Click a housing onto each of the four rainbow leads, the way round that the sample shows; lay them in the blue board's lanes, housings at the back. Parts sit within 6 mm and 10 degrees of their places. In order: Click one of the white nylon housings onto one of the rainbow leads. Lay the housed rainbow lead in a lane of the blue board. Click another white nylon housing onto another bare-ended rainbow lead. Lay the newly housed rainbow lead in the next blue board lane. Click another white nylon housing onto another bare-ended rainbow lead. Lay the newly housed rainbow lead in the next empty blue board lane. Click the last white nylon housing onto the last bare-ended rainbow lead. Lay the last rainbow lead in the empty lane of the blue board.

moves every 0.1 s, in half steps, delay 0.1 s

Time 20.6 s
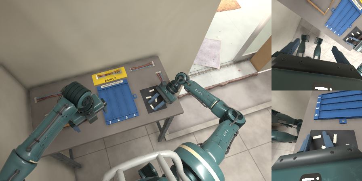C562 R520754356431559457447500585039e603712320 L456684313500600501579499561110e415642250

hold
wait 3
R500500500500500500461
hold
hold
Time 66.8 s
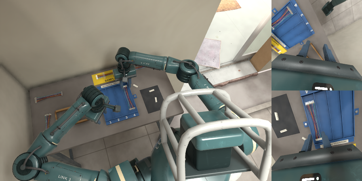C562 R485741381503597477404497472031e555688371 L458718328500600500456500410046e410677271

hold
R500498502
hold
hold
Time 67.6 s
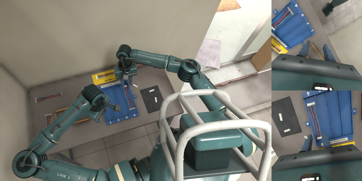C562 R488740383502597477403497477031e556688369 L458718331500600500452500412046e408677277

B503523456
B502519465
B501510481
hold
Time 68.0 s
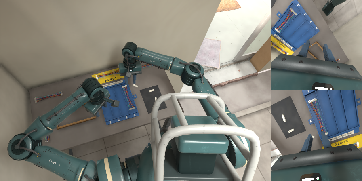C562 R492740386500597477401497486031e559688366 L457718337500600500444500417046e402677287

hold
hold
hold
hold
R510490496502508498500 L482496507500496500500
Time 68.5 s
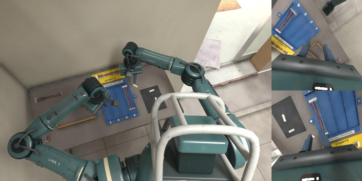C562 R492740386500597477401497487031e559688365 L457718337500600500443500418046e402677288

R523482489502518496500 L459496516500490500500
R541480480506542492500 L427502530500476500500
R553484473509566486508 L404514541500464500492
R559488469511580483500 L392522547500458502500
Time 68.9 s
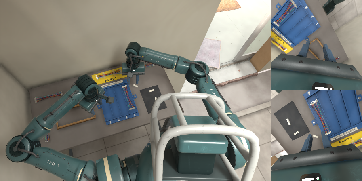C562 R497737383500598479400500502031e566687367 L449718340501600500451500413046e401677284

R559492469511584485500 L390526550500456502500
R559496469511586487500 L390530552500454502500
R559498471509586490500 L393532553500454502500
R557500471510584492500 L395536555500454502500e507506518
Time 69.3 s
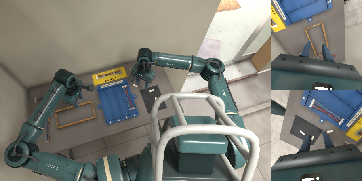C562 R509735377500599488419507558039e582685369 L426723350501600500480500402038e399680281

R557504471510582492500 L395538559502456502500e509506528
R553508471510576494500 L397540563502460502500e516508541
R549512476510568496500 L403544565500464502500e525508557
R541518480506552498500 L415548566500472502500
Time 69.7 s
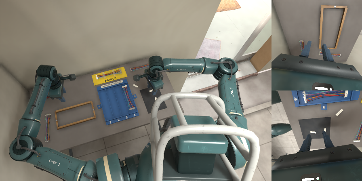C562 R522736370500600497470503595039e598684368 L401732364501600499515499401038e403682291

R533524482504536500500 L427546568502480502500
R519522489502520500500 L451540557502490502500
R510518496 L474528539
R502510498 L491514522
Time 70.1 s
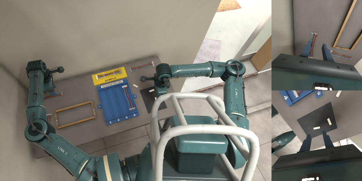C562 R528740367500600500492500600039e602685367 L389740374501600499527499404038e410685303

L499506510
R500500500
hold
hold
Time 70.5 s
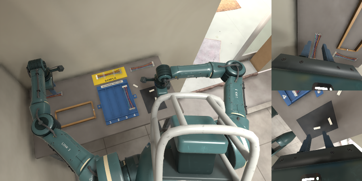C562 R528741367500600500492500600039e602686367 L387742377500600500527500404038e413686306

hold
R500512502 L498510498
R500528502 L498522498
R498546502500502500500 L496538496500498500500
R498554502 L496546496
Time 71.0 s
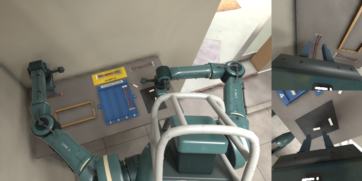C562 R528746367500600500493500600039e602689367 L387746377500600500528500404038e413688306

R498550502 L498546496
R500536502 L500534498
R500522502 L500522500
R500512500 L500514500
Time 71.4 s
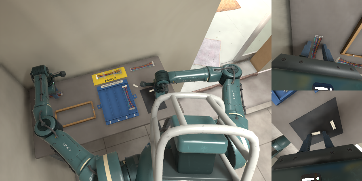C562 R528755368500600500493500600039e602693366 L386754376500600500528500404038e413691306

R500506500 L500510500
R500504500 L500508500
hold
hold
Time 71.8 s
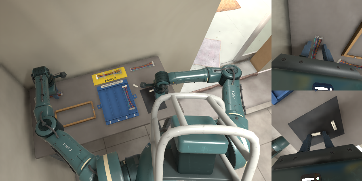C562 R528756368500600500493500600039e602693366 L387755376500600500528500404037e414692306

hold
hold
R498502500500500500461 L500504500500500500463
hold
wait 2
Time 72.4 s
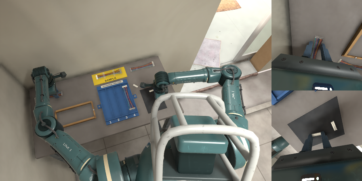C562 R528756368500600500493500600030e602693366 L387755376500600501528501404022e413692306

R500500500
hold
R500498500 L500502498
R500488500 L500492498
R500474500 L504478498
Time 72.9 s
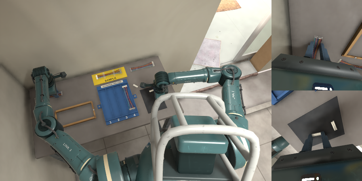C562 R528755368500600500493500600029e602693366 L387755376500600500528500404022e413692306

R498452502498504502500 L520454491500500498500
R496432502494510506500 L541438482504504492500e464468458
R488420507487530521500 L575432484513512477500
R482420509478550533500 L604438493520520461500
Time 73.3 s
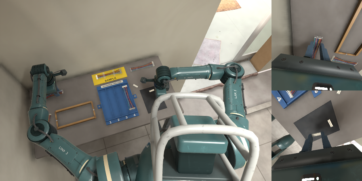C562 R526742368493600496503504600029e605689366 L395743374507600504524503403022e407687298

R479430511468560540500e553498481 L618450504528524451500
R476440509460564540500e551506479 L619460508531526446500
R474450509452564538500e543516480 L615468512535526446500
R474458509448560537500e537524480 L615474514537526448500
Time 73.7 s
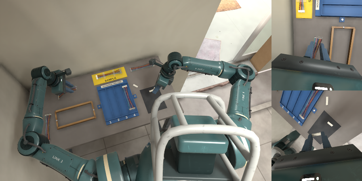C562 R522729370460590480541536584029e615690362 L419734375542588521510518402022e403690289

R475462511442556535500e533526480 L615478518541524448500
R474464509437552531500 L613478518544522450500
R472466509433548529500 L613480518546518452500
R471470511429542528500 L615482518548516454500
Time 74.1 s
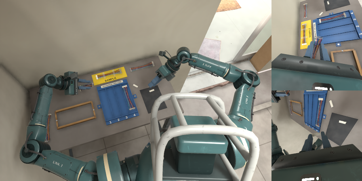C562 R516721372431565467553576539029e620695359 L443729379573559535505545411022e403700285

R469472512425536526500 L619484518550514453500e520566497
R465474512423532524500 L621484520550510453500e530574504
R462476510423524522500 L623482520548506456500e543584512
R459480512425518520500 L627482520546504460500e561598519
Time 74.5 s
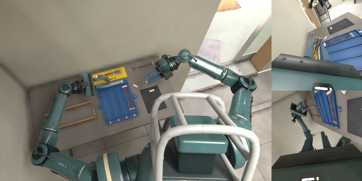C562 R509716375414530459541589480029e619704357 L468726383589518542518570431022e409715286

R455486512437512515500 L623478516538502468500e571594522
R452494510453506512500 L611480512529500475500e573580520
R458500506474502507500 L581482508515500485500e555552515
R468506504 L550486503e531524510
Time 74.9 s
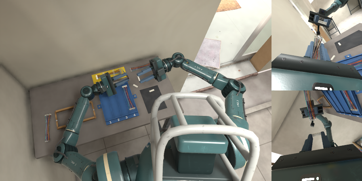C562 R500715377410508457531580448029e612711358 L489722386590493542531579447022e420729289

R482506501 L524492499
hold
L500502500
hold
hold
